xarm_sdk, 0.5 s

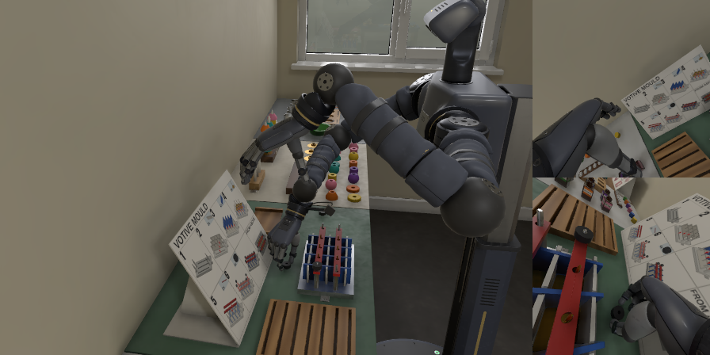R 465 110 19, 0 0 -100, 50 87 0, 17, tips 15 25 124, 15 70 125, 6 44 74, -10 40 66, -21 39 60. L 449 400 426, 0 0 -100, -100 0 0, 96, tips 15 12 123, 21 -106 124, 4 -106 125, -13 -107 122, -28 -104 102. Base. Camera 319 1250 813, 16 -90 -41, -98 -17 -1
right.set_servo_cartesian([464.7, 110.1, 18.5, 179.8, 0.0, 149.9])
right.set_gripper_position(152)
right.move_thumb(15.3, 24.8, 124.4)
right.move_index(15.3, 70.2, 125.2)
right.move_middle(6.4, 43.7, 73.8)
right.move_ring(-9.9, 40.0, 65.7)
right.move_little(-21.5, 38.7, 59.6)
left.set_servo_cartesian([449.5, 399.5, 426.4, 180.0, -0.1, -90.0])
left.set_gripper_position(850)
left.move_thumb(15.1, 12.0, 123.1)
left.move_index(21.1, -105.7, 124.2)
left.move_middle(4.0, -106.2, 125.3)
left.move_ring(-12.5, -106.9, 121.5)
left.move_little(-28.1, -104.4, 102.2)
base.move(0.0, 0.0, 0.0)

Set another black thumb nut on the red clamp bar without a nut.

right.set_servo_cartesian([464.8, 110.3, 15.4, 179.8, 0.0, 149.9])
right.set_gripper_position(97)
right.move_thumb(14.4, 27.8, 124.5)
right.move_index(14.4, 67.2, 125.4)
right.move_middle(6.3, 43.9, 73.8)
right.move_ring(-9.9, 40.1, 65.5)
right.move_little(-21.0, 39.2, 59.3)
left.set_servo_cartesian([449.6, 399.8, 426.3, 180.0, -0.1, -90.0])
